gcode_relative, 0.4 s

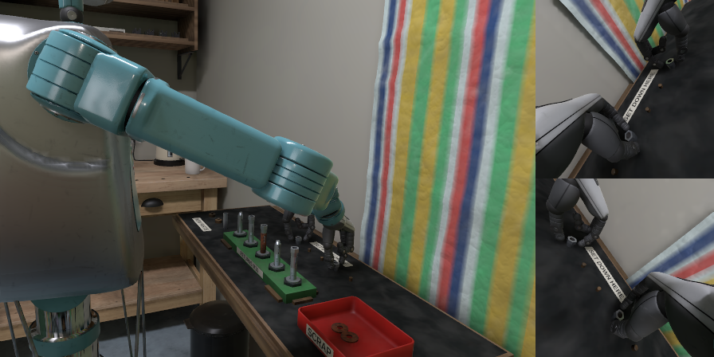R 583 -82 35, 0 0 -100, 95 31 0, 14, tips 15 26 124, 15 67 126, 6 43 74. L 582 98 33, 0 0 -100, -92 40 0, 14, tips 15 -26 125, 15 -67 126, 7 -43 74. Base. Camera 37 -815 422, 43 88 -21, 90 -43 4

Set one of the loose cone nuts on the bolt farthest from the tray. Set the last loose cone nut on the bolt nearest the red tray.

T1 G91 G1 X-0.9 Y-0.4 Z-0.2 A0.0 B0.0 C1.3 S8.5
T1 M100 (thumb) -0.1 5.1 0.0
T1 M100 (index) 0.2 -4.7 0.0
T2 G91 G1 X-0.8 Y0.5 Z-0.9 A0.0 B0.0 C2.5 S7.9
T2 M100 (thumb) -0.2 -5.2 0.0
T2 M100 (index) 0.6 5.3 0.1
